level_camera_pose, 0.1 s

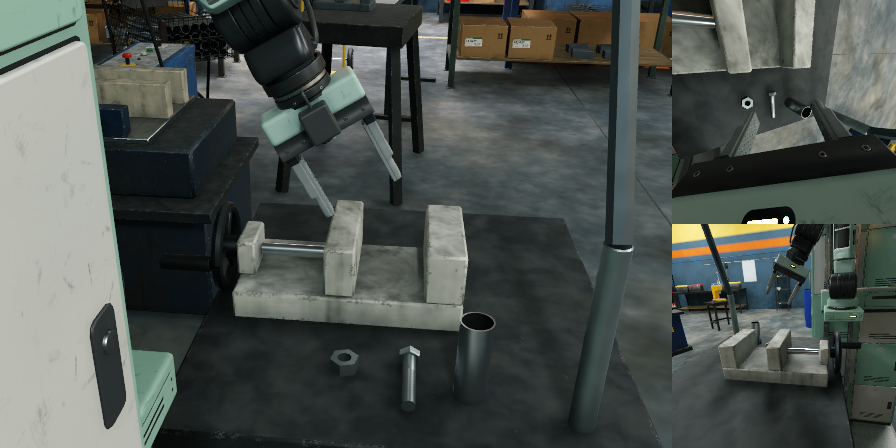R 29 308 738, 49 87 1, 87 -49 11, 74. Camera 525, 1 43 90, 100 -1 0
R507577435549587501587451511074

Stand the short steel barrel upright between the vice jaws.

R512579431545589504589455496074
